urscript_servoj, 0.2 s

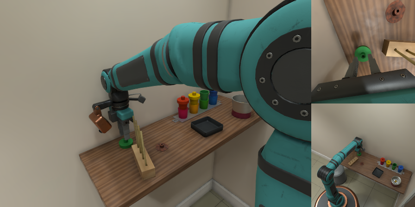R joints 7 1 109 0 70 -92, 642 -74 49, 0 0 -100, -100 9 0, 29. Base. Camera 93 217 458, 69 -58 -42, -66 -75 -6
servoj([0.1264, 0.0096, 1.9000, -0.0015, 1.2277, -1.6095])
rq_move(187)
set_base([0.000, 0.000, 0.0000])

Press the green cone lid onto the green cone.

servoj([0.1266, 0.0181, 1.9197, -0.0015, 1.1997, -1.6096])
set_base([0.000, 0.000, -0.0001])
